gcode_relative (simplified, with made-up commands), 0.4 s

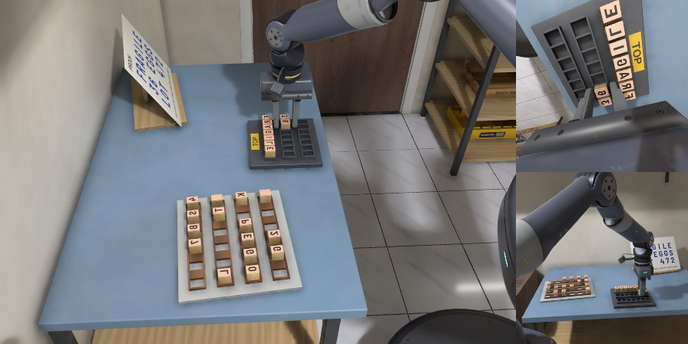R 617 -246 39, -1 0 -100, 95 32 -1, 32. Camera 406 643 698, 22 -71 -67, -96 -29 -1

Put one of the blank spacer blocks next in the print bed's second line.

G91 G1 X-1.2 Y21.8 Z22.5 A0.0 B0.1 C0.5 S32.0
